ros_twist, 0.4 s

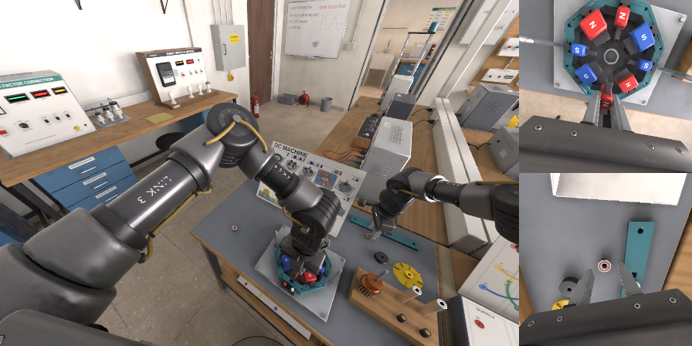R 608 -366 42, 0 0 -100, 99 -13 0, 42. L 376 -57 114, 0 0 -100, -42 -91 0, 18. Base. Camera 134 16 691, 75 15 -65, 19 -98 0

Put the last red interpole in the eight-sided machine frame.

right_twist: {linear: {x: 0.000, y: 0.000, z: 0.000}, angular: {x: 0.00, y: 0.00, z: 0.00}}
right_gripper: {position: 0.042}
left_twist: {linear: {x: 0.001, y: 0.000, z: -0.004}, angular: {x: 0.00, y: 0.00, z: 0.00}}
left_gripper: {position: 0.000}
cmd_vel: {linear: {x: 0.000, y: 0.000}, angular: {z: 0.000}}
